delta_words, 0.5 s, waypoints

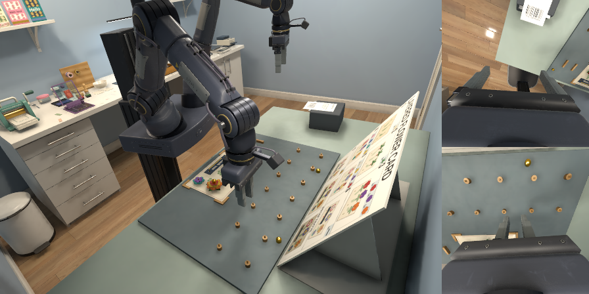R 5 448 465, -1 100 0, -57 0 -82, 25. L 211 294 1045, 0 100 0, -36 0 -93, 110. Base. Camera 522, -7 53 84, 99 13 0

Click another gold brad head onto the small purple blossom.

R right 63 down 19 near 83 tipaway 0 L right 0 B500500500
